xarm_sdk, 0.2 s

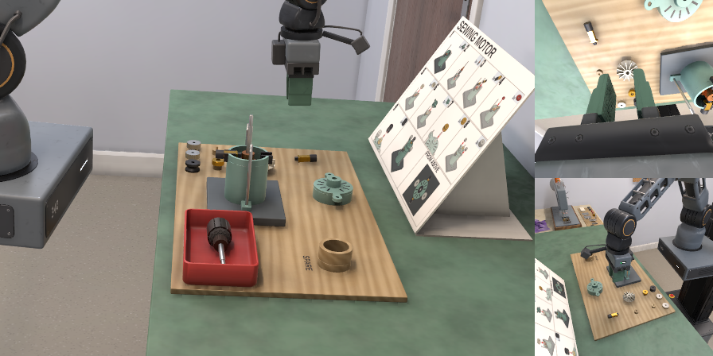R 518 253 953, 6 1 -100, 12 -99 0, 25. Base. Camera 505 -1205 1409, -2 92 -39, 99 5 8
arm.set_servo_cartesian([518.2, 253.4, 953.4, 179.9, -3.4, 7.1])
arm.set_gripper_position(230)
base.move(0.0, 0.0, 0.0)

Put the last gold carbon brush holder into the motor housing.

arm.set_servo_cartesian([544.4, 288.2, 916.2, 180.0, -4.6, 7.1])
